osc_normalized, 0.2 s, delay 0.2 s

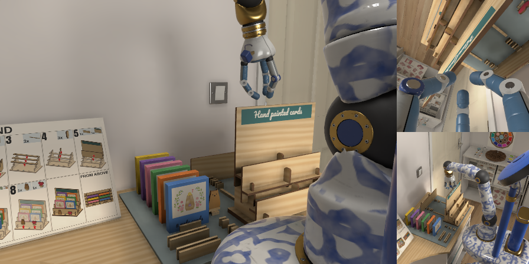R 470 -192 342, 3 -27 -96, 100 6 2, 22, tips 0 -19 147, 16 10 147, -17 10 146. Base. Camera -114 326 382, 86 -47 -19, -48 -88 -1

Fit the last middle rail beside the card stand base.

[0.226, 0.000, -0.177, -0.017, -0.019, -0.002, 0.68, 0.000, 0.000, 0.000, 0.000, 0.000, 0.000, 0.000, 0.000, 0.000, 0.000, 0.000, 0.000]
